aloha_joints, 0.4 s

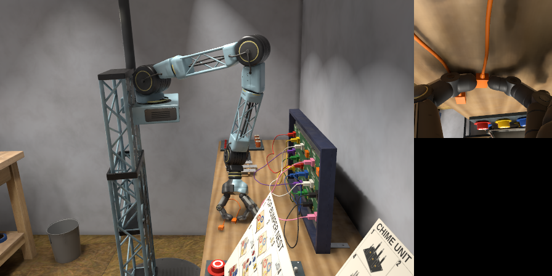R joints 31 72 2 125 49 -35 -53, 383 -303 9, -9 -41 -91, 93 -36 7, 15, tips 0 -21 158, 30 118 162, 0 17 160, -30 107 170. Torso joints 809. Base. Camera 186 -1568 753, 7 96 -28, 100 -9 -5
[0.540, 1.255, 0.039, 2.181, 0.851, -0.619, -0.924, 0.10, 0.000, -0.021, 0.158, 0.030, 0.118, 0.162, 0.000, 0.017, 0.160, -0.030, 0.107, 0.170, 0.809, 0.000, 0.000, 0.000]

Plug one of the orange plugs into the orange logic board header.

[0.519, 1.189, 0.030, 2.246, 0.817, -0.600, -1.006, 0.00, 0.000, -0.011, 0.153, 0.030, 0.105, 0.171, 0.000, 0.001, 0.152, -0.030, 0.098, 0.175, 0.810, 0.000, 0.000, 0.000]
